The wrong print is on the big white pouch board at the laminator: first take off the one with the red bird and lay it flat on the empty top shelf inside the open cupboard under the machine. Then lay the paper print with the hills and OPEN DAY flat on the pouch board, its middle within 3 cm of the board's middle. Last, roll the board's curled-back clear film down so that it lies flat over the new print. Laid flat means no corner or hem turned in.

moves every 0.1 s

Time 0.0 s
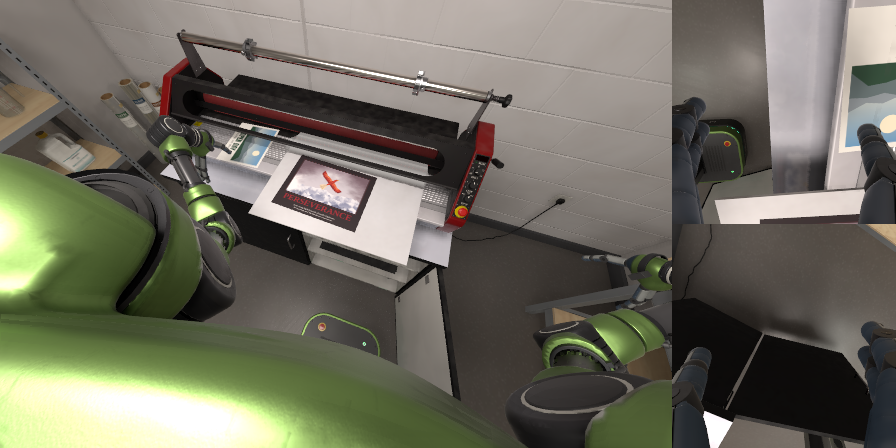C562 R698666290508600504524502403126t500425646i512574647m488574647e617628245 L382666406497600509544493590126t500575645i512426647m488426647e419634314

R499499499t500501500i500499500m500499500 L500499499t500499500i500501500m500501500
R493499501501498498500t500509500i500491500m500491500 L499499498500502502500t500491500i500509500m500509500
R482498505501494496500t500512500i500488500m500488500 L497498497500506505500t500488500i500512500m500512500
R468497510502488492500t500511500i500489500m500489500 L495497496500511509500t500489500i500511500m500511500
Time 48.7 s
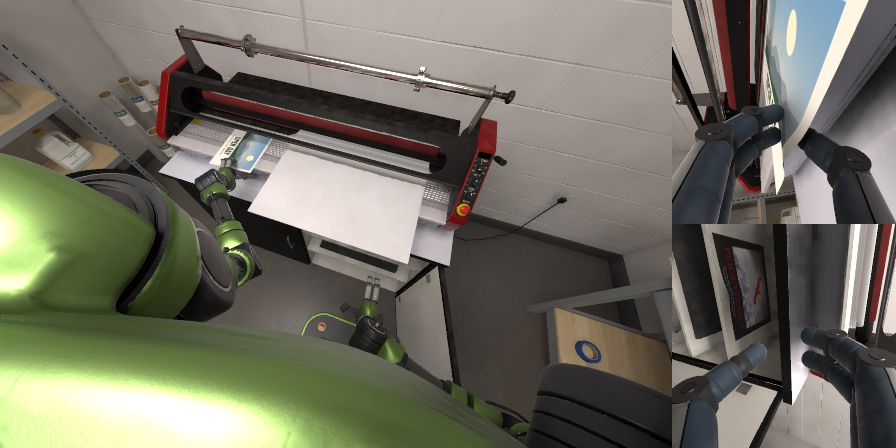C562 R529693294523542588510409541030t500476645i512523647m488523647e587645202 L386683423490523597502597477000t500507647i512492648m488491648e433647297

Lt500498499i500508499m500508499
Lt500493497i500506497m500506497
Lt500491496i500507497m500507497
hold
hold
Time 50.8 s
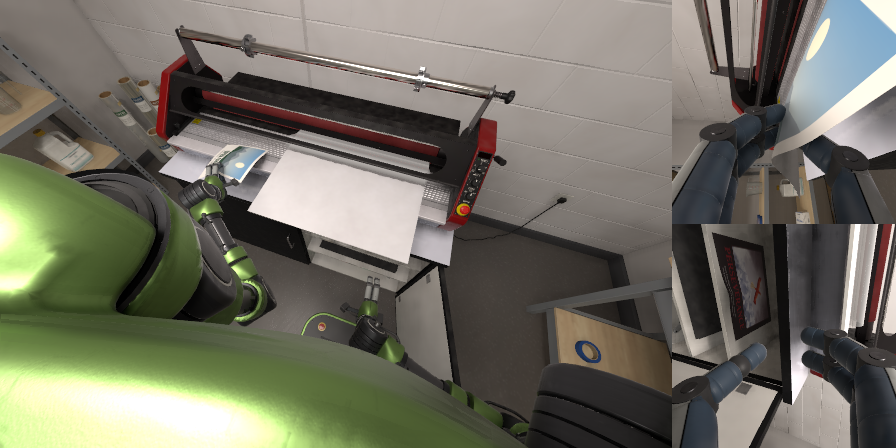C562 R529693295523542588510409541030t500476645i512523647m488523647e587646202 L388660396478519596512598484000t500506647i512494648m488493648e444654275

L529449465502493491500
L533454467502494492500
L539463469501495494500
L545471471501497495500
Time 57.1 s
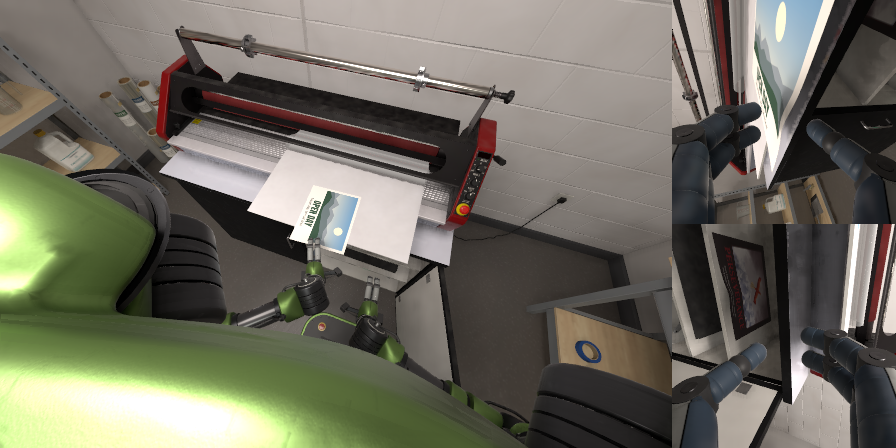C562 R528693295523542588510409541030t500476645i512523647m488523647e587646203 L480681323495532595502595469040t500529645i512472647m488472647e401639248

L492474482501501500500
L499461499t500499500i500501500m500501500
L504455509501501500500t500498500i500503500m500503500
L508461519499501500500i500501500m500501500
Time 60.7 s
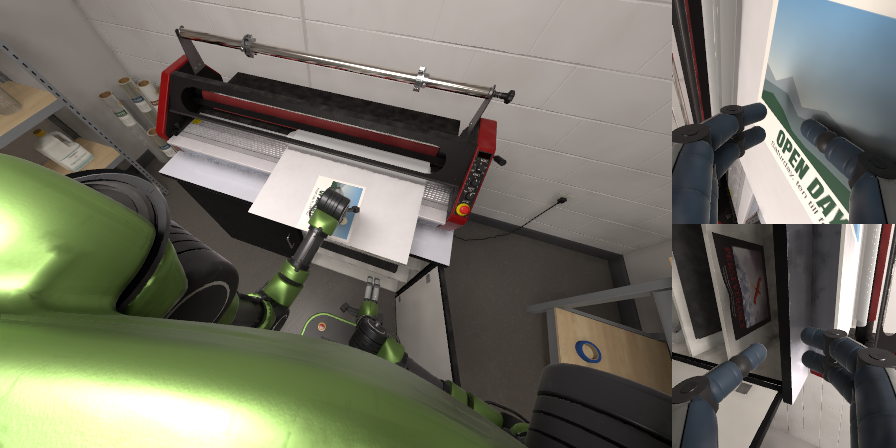C562 R528693295523542588510409541030t500476645i512523647m488523647e587646203 L498676374502554584499584446030t500523645i512477647m488477647e452655267

L513499532t500502500
L513499533
L513499533
L513500533t500503501
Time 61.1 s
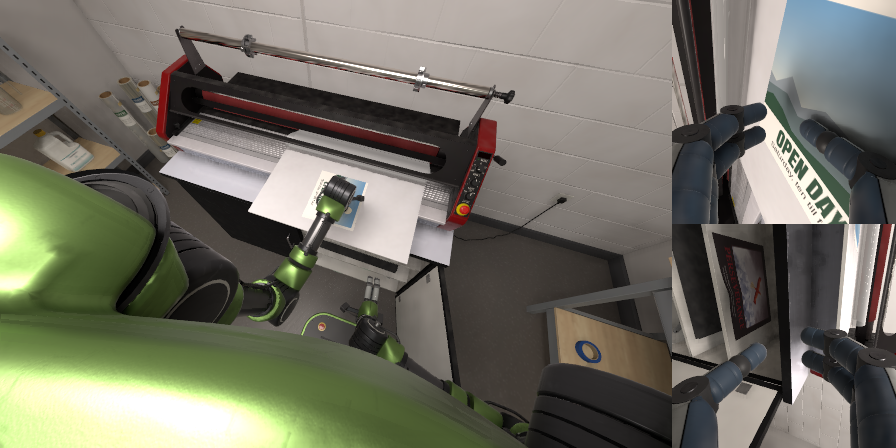C562 R528693295523542588510409541030t500476645i512523647m488523647e587646203 L502676384502554584499584446029t500523645i512477647m488477647e458654277

L513500532
L513500532
L513501532t500504501
L511501527
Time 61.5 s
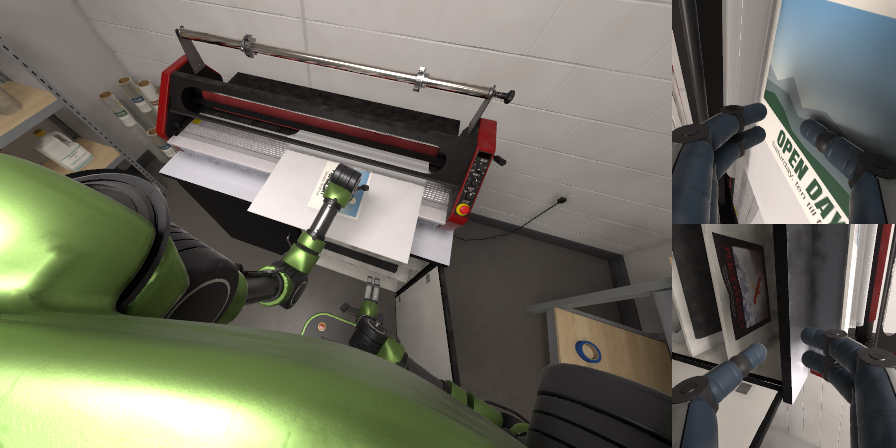C562 R528693295523542588510409541030t500476645i512523647m488523647e587646203 L507675396501554584499584446029t500523645i512477647m488477647e464651287

L507501517t500504501
hold
Lt500505502
hold
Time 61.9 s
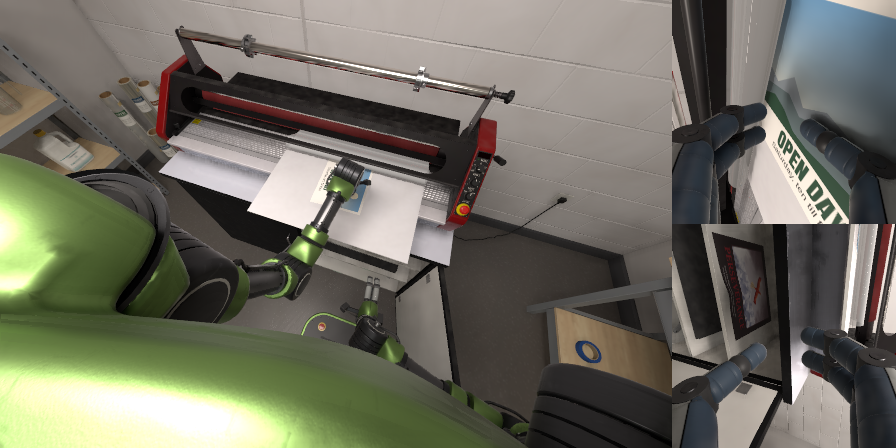C562 R528693295523542588510409541030t500476645i512523647m488523647e587645203 L509675401502554584499584446029t500523645i512477647m488477647e466650291

hold
L498496498t500505501
L497489496t500509501i500497500m500497500
L493480490t500519500i500489500m500489500
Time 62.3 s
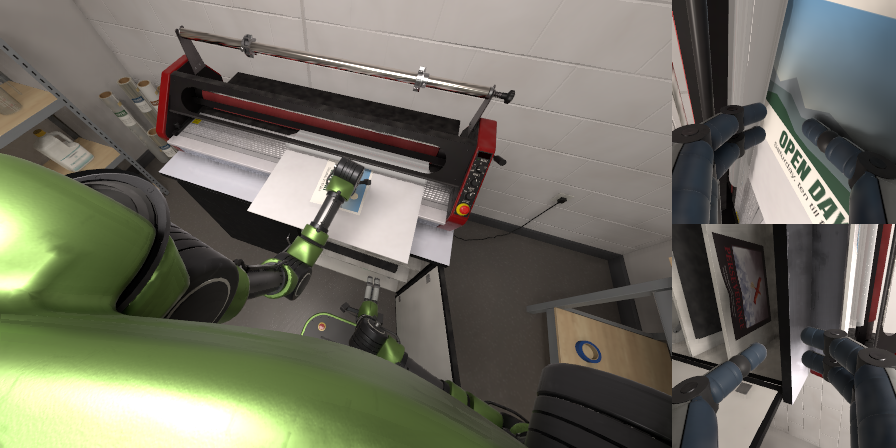C562 R528693295523542588510409541030t500476645i512523647m488523647e587646202 L509674401502554584499584446033t500527646i512476647m488476647e466650291

L488471484t500523499i500481500m500481500
L482465482501503501500t500523499i500475500m500475500
L476461484502506502500t500522499i500472500m500472500
L472459490504510503500t500522499i500471499m500471499
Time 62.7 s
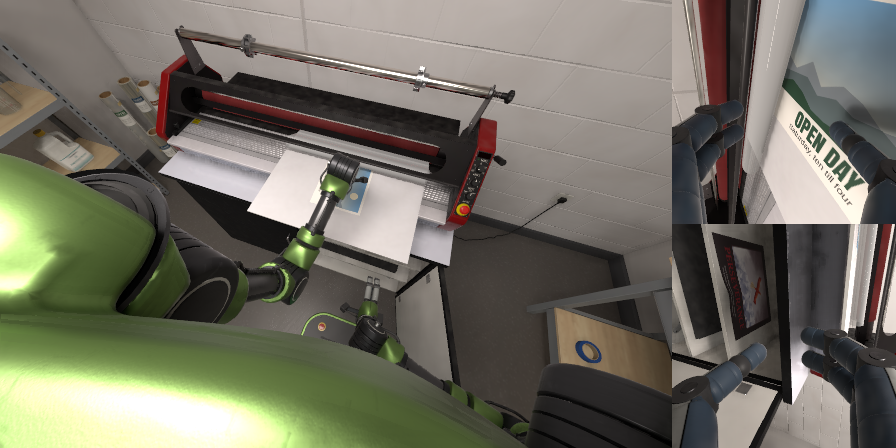C562 R528693294523542588510409541030t500476645i512523647m488523647e587645202 L505665396503554584497584446076t500549646i512457647m488457647e463651288

L470458496505512504500t500520500i500477500m500477500
L469457502506515505500
L468456507507518505500t500509500i500491499m500491499
L466457510508519506500
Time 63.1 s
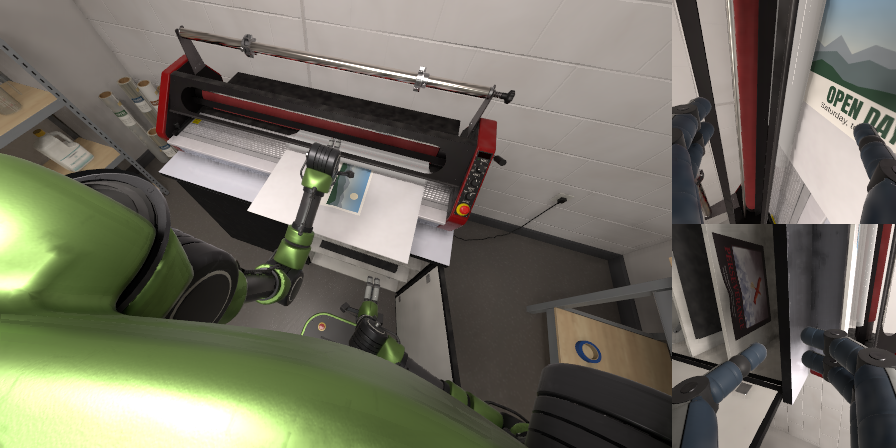C562 R528693295523542588510409541030t500476645i512523647m488523647e587645202 L494650396516549586484587453126t500573646i512429647m488429647e460651288

L465459511508520506500
L465464511509520506500
L464472511509520506500i500499500
L463485511510520505500
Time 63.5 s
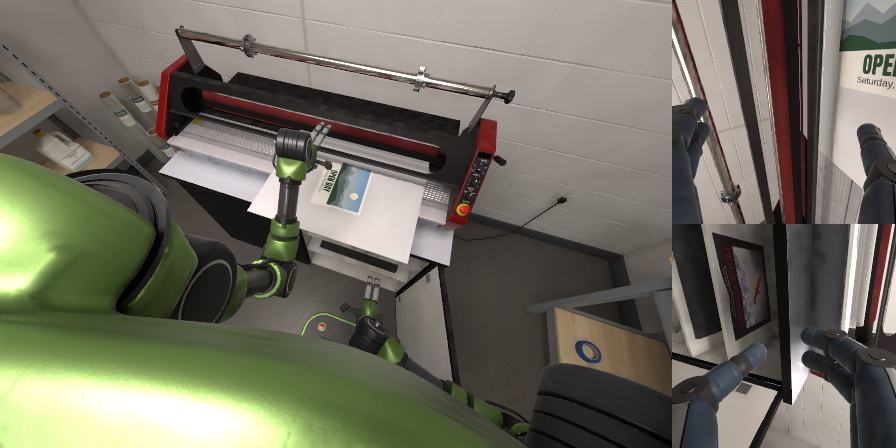C562 R528693294523542588510409541030t500476645i512523647m488523647e587645202 L485638399531543585470589466126t500575646i512427646m488427646e456651291

L462495512510519505500
L460508511511519504500
L460516511511519504500
L460523511512518503500
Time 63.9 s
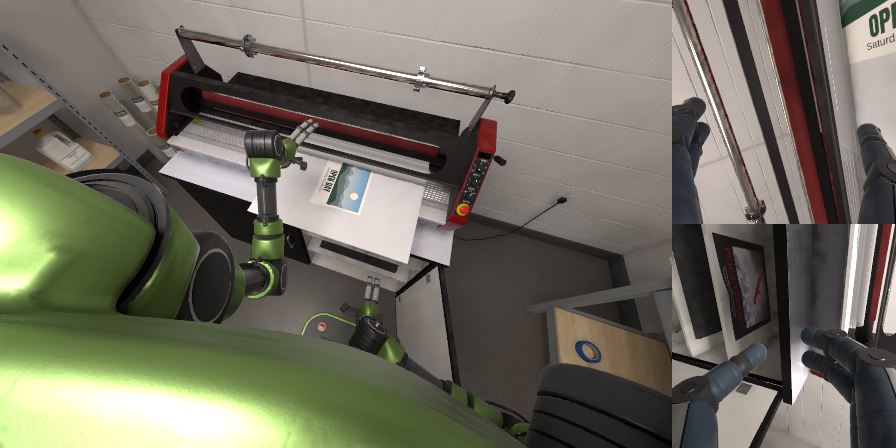C562 R528693294523542588510409541030t500476645i512523647m488523647e587645202 L471638404550535579459590487126t500575646i512426646m488427646e450651290

L461525512513518503500
L462525512514517502500
L463523512515517501500
L464521512516516500500
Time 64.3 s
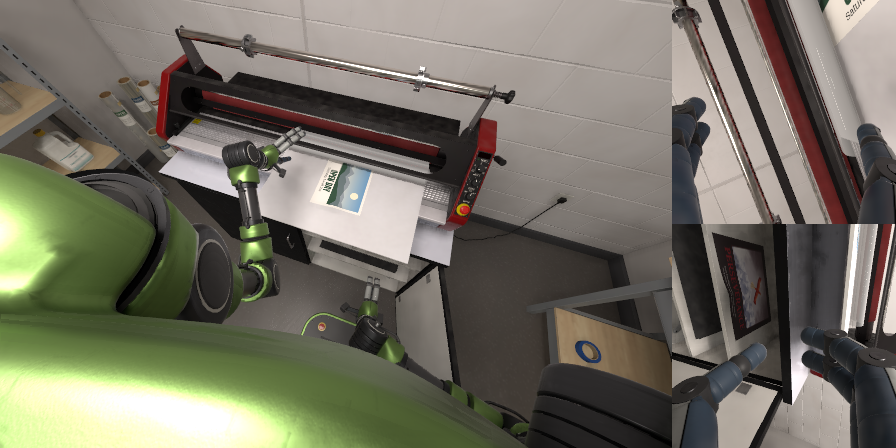C562 R529693295523542588510409541030t500476645i512523647m488523647e587645202 L460645408563526573456590506126t500575646i512426646m488427646e446651289

L465520512516516499500
L466520512516515498500
L466519512516515498500
L466519512516515498500
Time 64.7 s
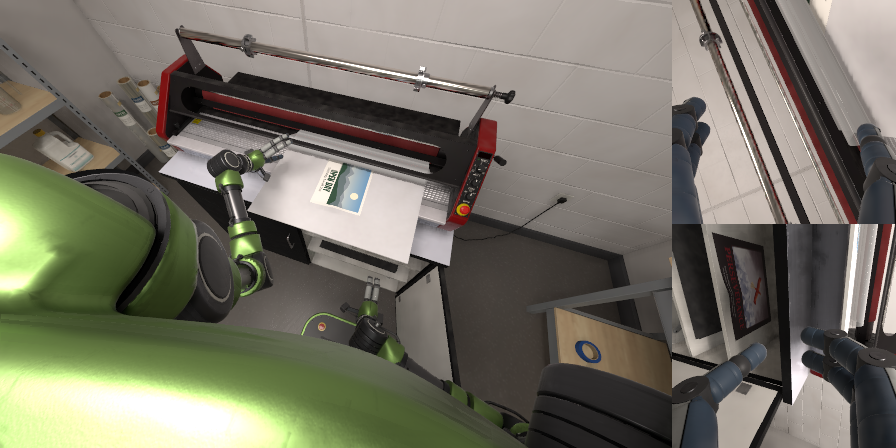C562 R529693295523542588510409541030t500476645i512523647m488523647e587645202 L449652412577512563461587531126t500575646i512426646m488427646e440650293

L467519512516515499500
L467519512516515499500
L469517511516514499500
L477512508511510499500
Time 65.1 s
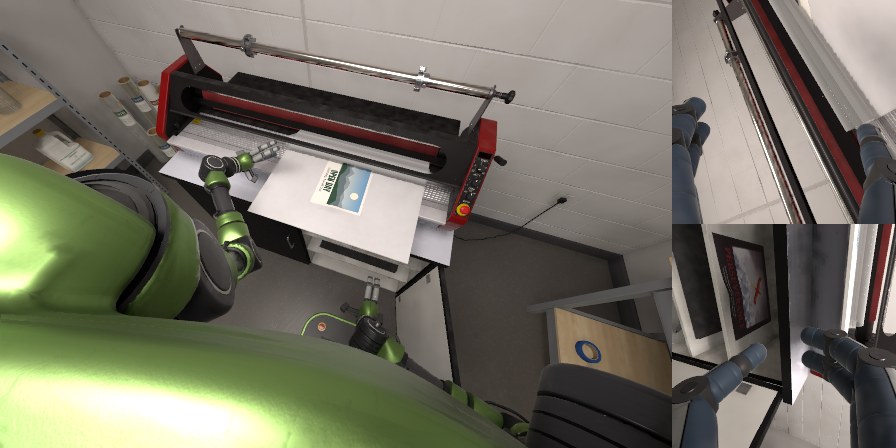C562 R529693294523542588510409541030t500476645i512523647m488523647e587645202 L438658416587500549471580552126t500575646i512426646m488427646e431644303

hold
hold
hold
hold
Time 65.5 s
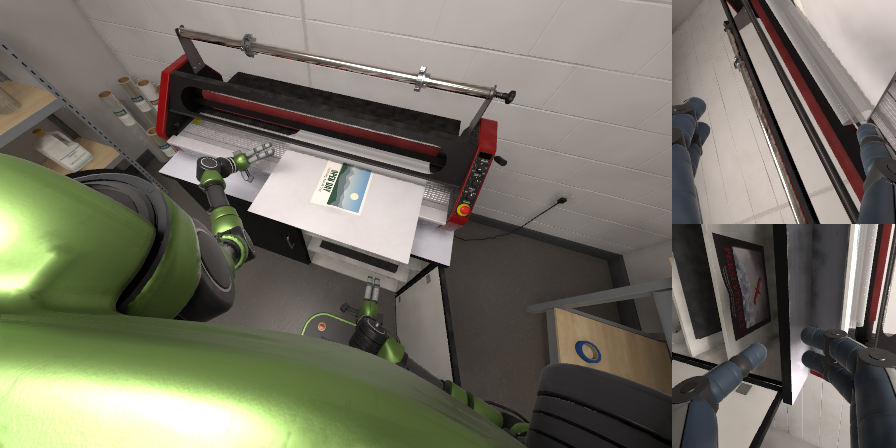C562 R529693294523542588510409541030t500476645i512523647m488523647e588645202 L434661418590495543475576560126t500575646i512426646m488427646e428641307

hold
hold
hold
L501498498
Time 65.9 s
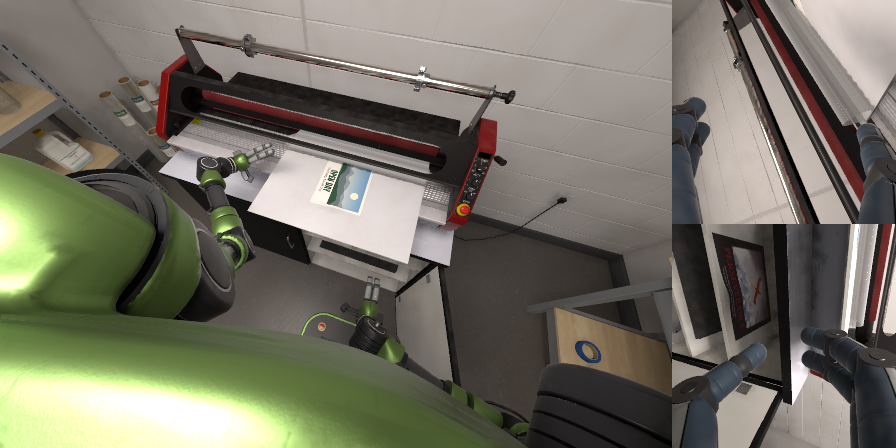C562 R529693294523542588510409541030t500476645i512523647m488523647e587645202 L434661418590496543475576560126t500575646i512426646m488427646e428641307

L501498497
hold
hold
hold
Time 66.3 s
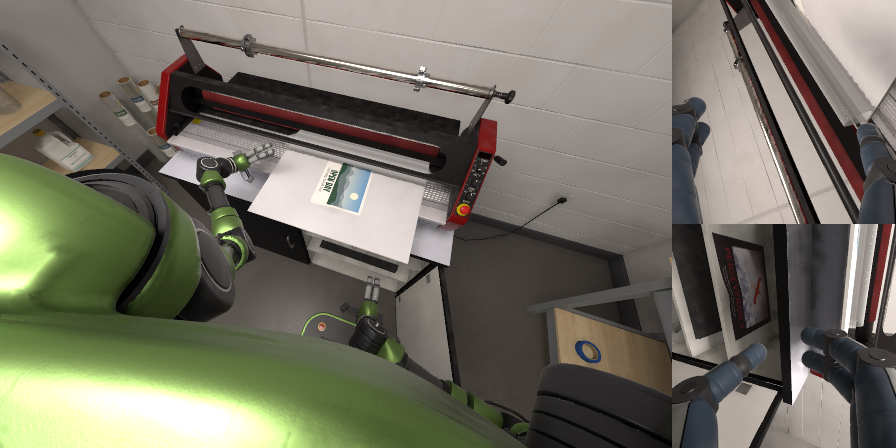C562 R529693294523542588510409541030t500476645i512523647m488523647e587645202 L434661418590496543475576560126t500575646i512426646m488427646e428642307

hold
L503500507
L507501516
L511503527
L514504534
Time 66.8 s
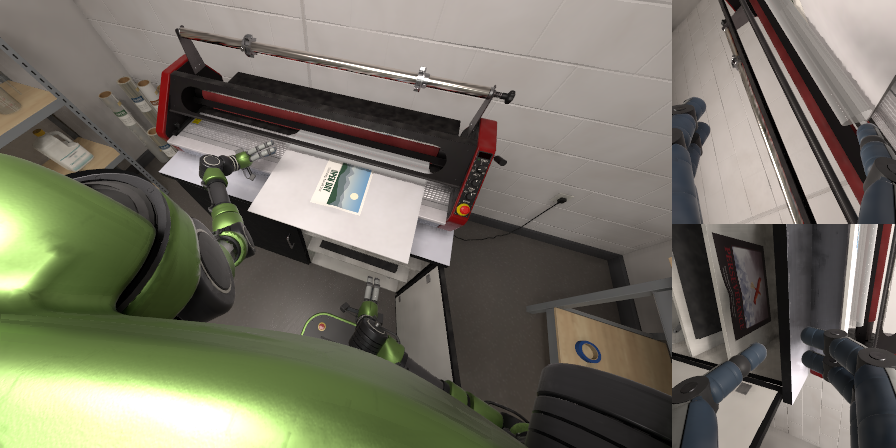C562 R529693295523542588510409541030t500476645i512523647m488523647e587645202 L436661422590496543475576560126t500575646i512426646m488427646e428639311

L515504538
L516504538
L517503533
L520503526
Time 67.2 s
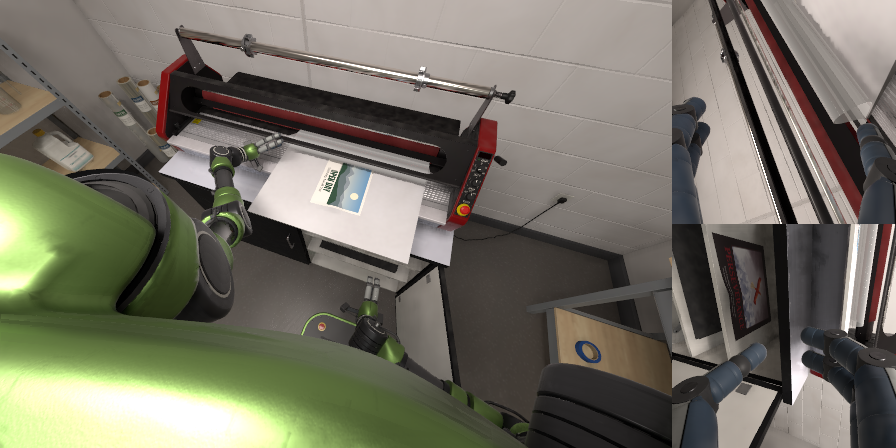C562 R529693294523542588510409541030t500476645i512523647m488523647e587645202 L441663435590495543476576560126t500575646i512426646m488427646e426630323

L522501517
L524501510
L524499503
L524499498
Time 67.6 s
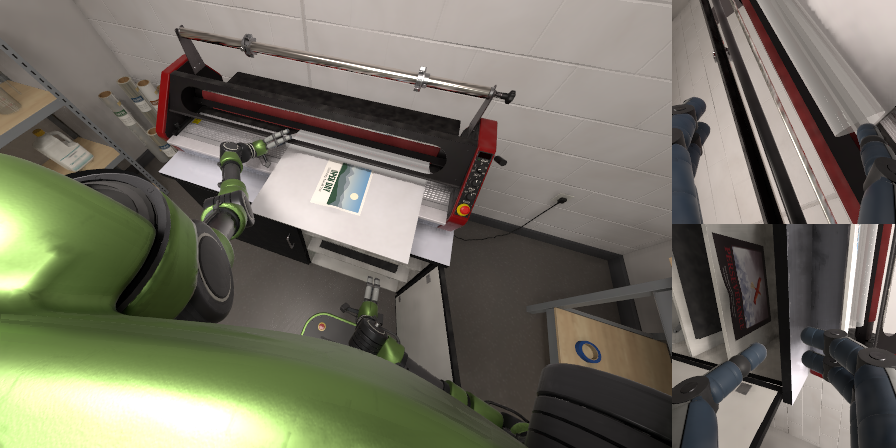C562 R529693294523542588510409541030t500476645i512523647m488523647e587645202 L447664439590496543475576560126t500575646i512426646m488427646e429627327

L524499495
L522499492
L512498484
L501497476
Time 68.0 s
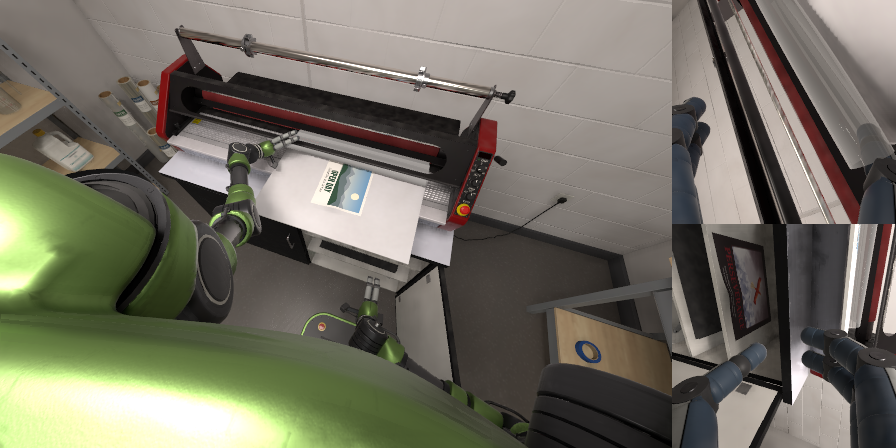C562 R529693294523542588510409541030t500476645i512523647m488523647e587645202 L455664438590496543475576560126t500575646i512426646m488427646e433632322

L493496470
L490495467
L489495467
L489496467
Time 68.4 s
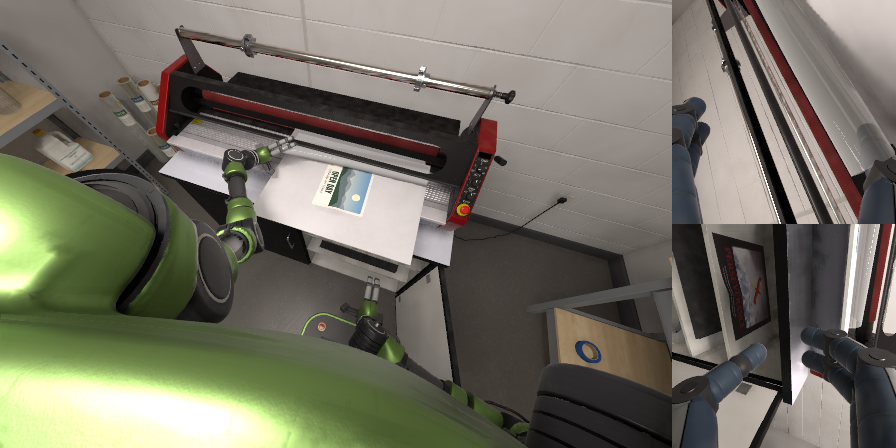C562 R529693294523542588510409541030t500476645i512523647m488523647e587645202 L452663428590496543474576560126t500575646i512426646m488427646e434640312

L489496467
L489496467
L489495468501501500500
L489495468500503501500
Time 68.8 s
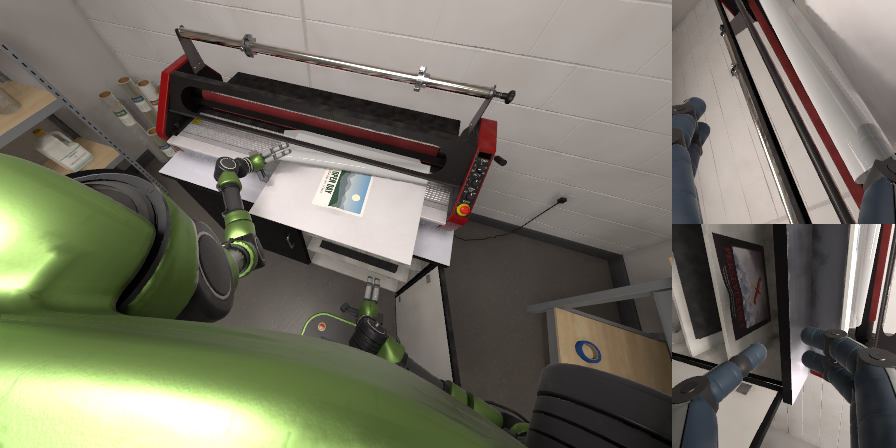C562 R529693294523542588510409541030t500476645i512523647m488523647e587645202 L449662419590496543474576560126t500575646i512426646m488427646e435645303

L489494469499506504500
L488492469498510506500
L488490471497514509500
L488489471496517511500
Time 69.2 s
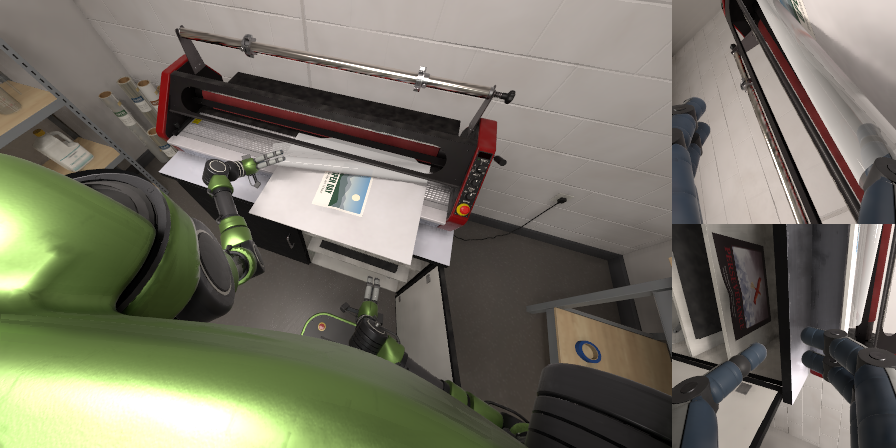C562 R529693295523542588510409541030t500476645i512523647m488523647e587645202 L444660407594502535475576561126t500575646i512426646m488427646e434646299

L489488472495519513500
L489487472495519513500
L489488470495518512500
L488489469495516511500
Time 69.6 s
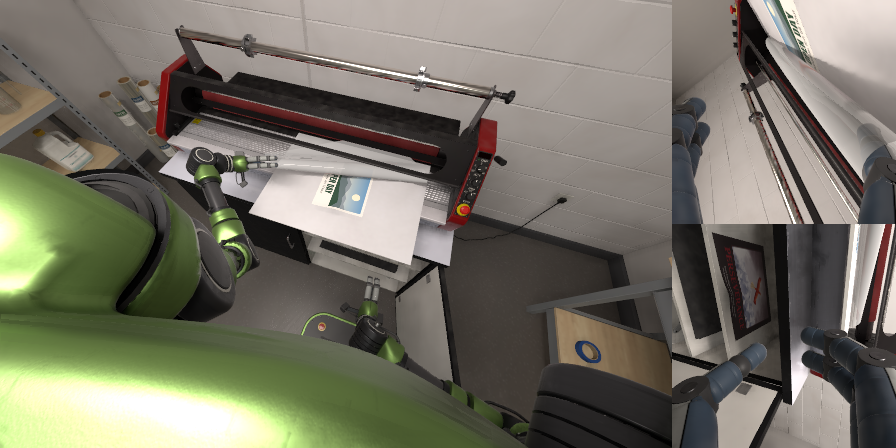C562 R529693294523542588510409541030t500476645i512523647m488523647e587645202 L441657398597518514477576561126t500575646i512426646m488427646e430644303

L488492465495511509500
L488494463496507507500
L488496460496504505500
L487497460496502504500
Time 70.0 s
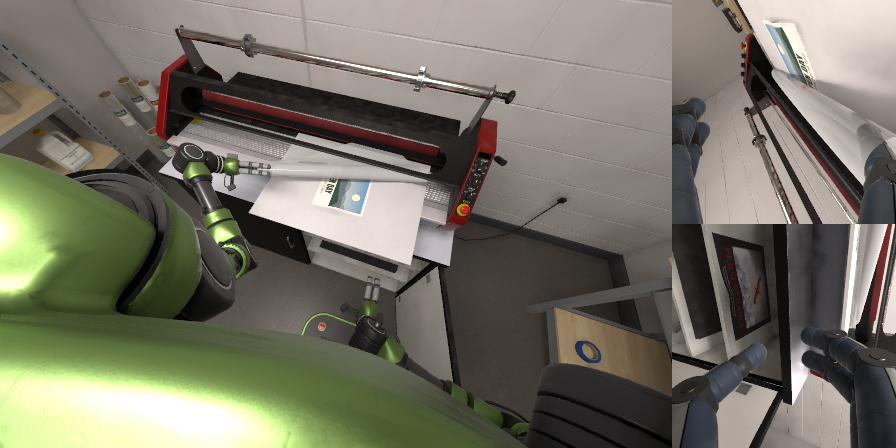C562 R529693294523542588510409541030t500476645i512523647m488523647e587645202 L437655387596526504476576560126t500575646i512426646m488427646e429645300

L487498460496501504500
L487498459496501504500
L488498459496502503500
L488498461496502503500
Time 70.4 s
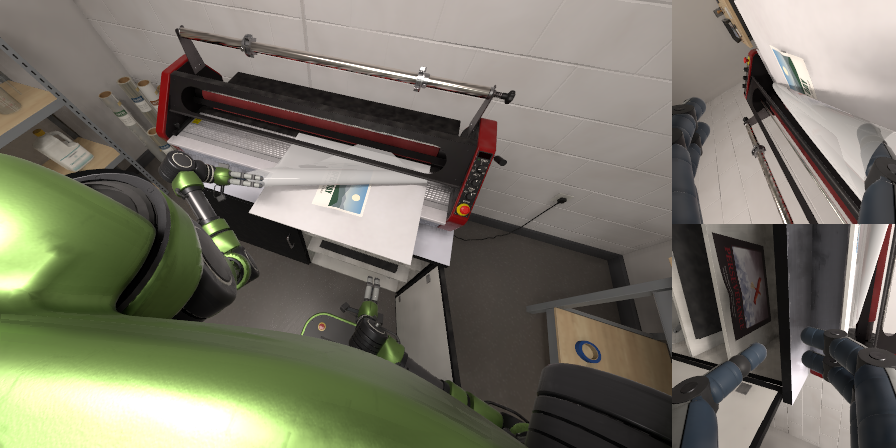C562 R529693295523542588510409541030t500476645i512523647m488523647e587646202 L432655374595531502473578557126t500575646i512426646m488427646e430648294

L492498472
hold
hold
hold
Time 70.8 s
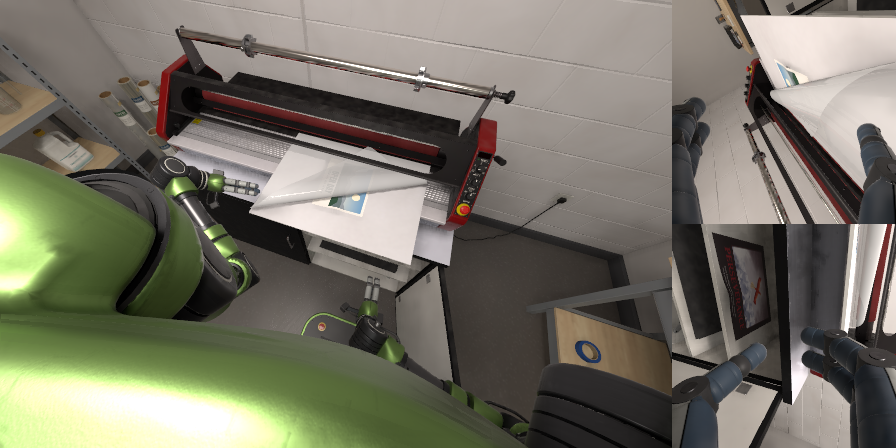C562 R529693295523542588510409541030t500476645i512523647m488523647e587646203 L429654366594533500472579555126t500575646i512426646m488427646e431649291

hold
hold
hold
hold
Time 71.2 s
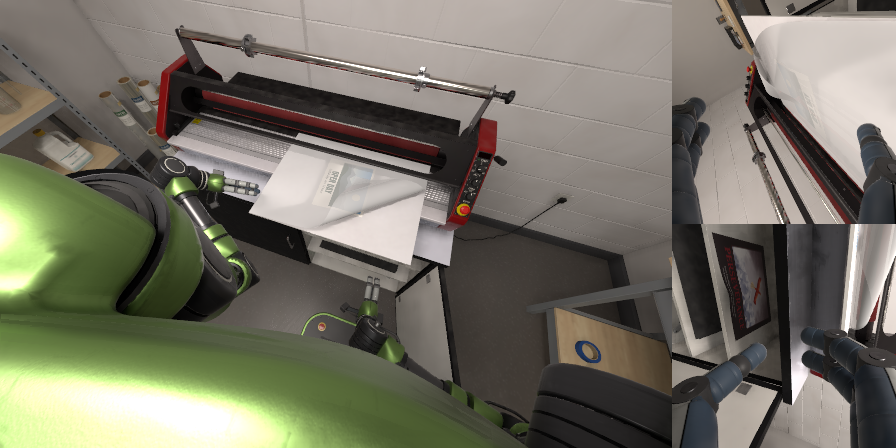C562 R529693295523542588510409541030t500476645i512523647m488523647e587646202 L429654366594533500473579555126t500575646i512426646m488427646e431649291

hold
hold
hold
hold
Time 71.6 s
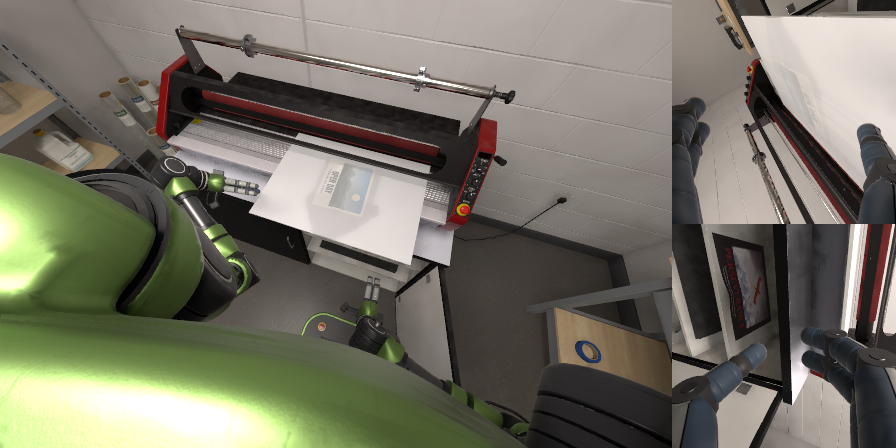C562 R529693295523542588510409541030t500476645i512523647m488523647e587646202 L429654366594533500473579555126t500575646i512426646m488427646e431649291

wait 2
L491494499501497502500
L481488500502494503500
L468481502503490505500
L460477503504487506500
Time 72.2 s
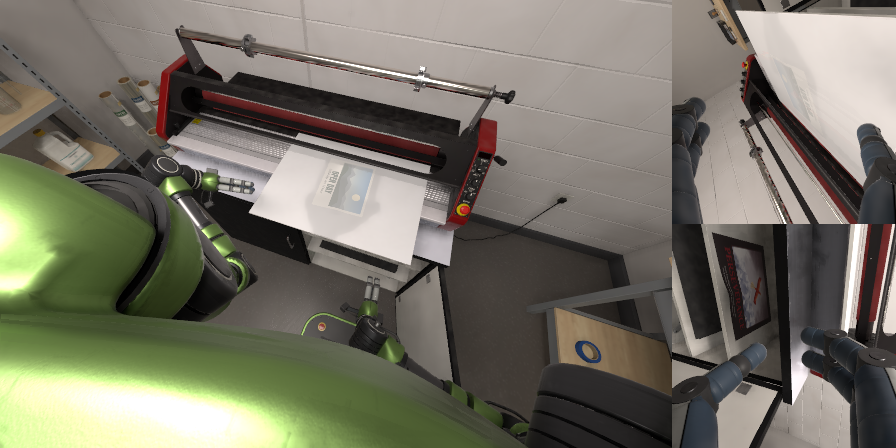C562 R529693295523542588510409541030t500476645i512523647m488523647e587646202 L424652367593536505467577554126t500575646i512426646m488427646e429648291

L454474504504485507500
L453473503505485507500
L453472504505485507500
L456474503504486507500
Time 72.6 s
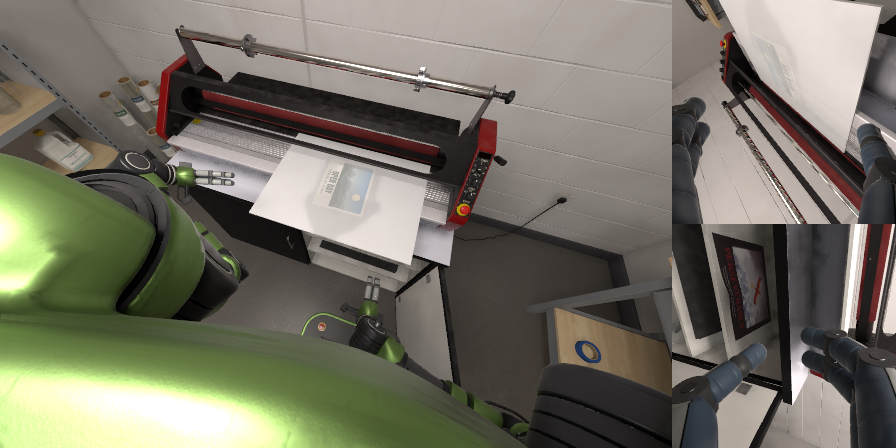C562 R529693295523542588510409541030t500476645i512523647m488523647e587646202 L409643369588542523452571551126t500575646i512426646m488427646e423646292

L469481502503490505500
hold
L496495500501498501500
L500498499
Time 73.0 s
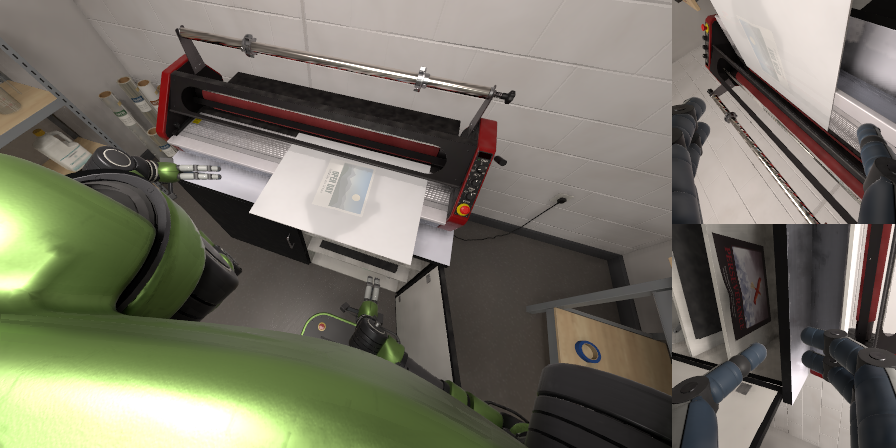C562 R529693295523542588510409541030t500476645i512523647m488523647e588646202 L401639370583545532445568549126t500575646i512426646m488427646e419644293

hold
hold
hold
hold
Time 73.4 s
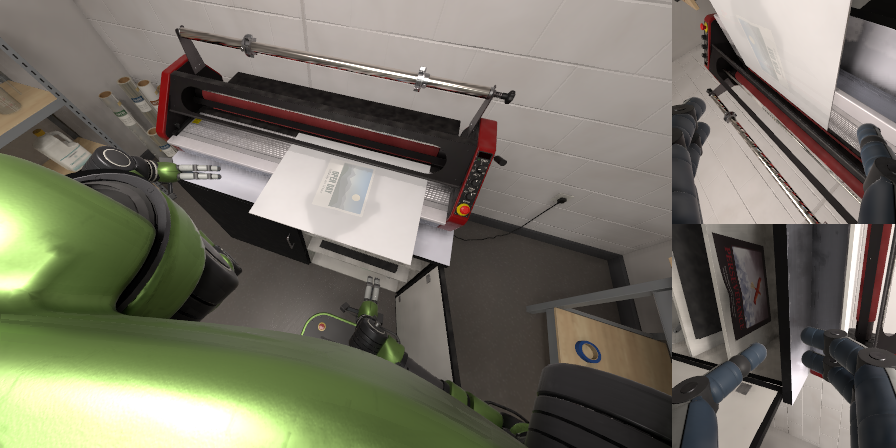C562 R529693295523542588510409541030t500476645i512523647m488523647e587646202 L400639370583545532445568548126t500575646i512426646m488427646e419644293

hold
hold
hold
hold
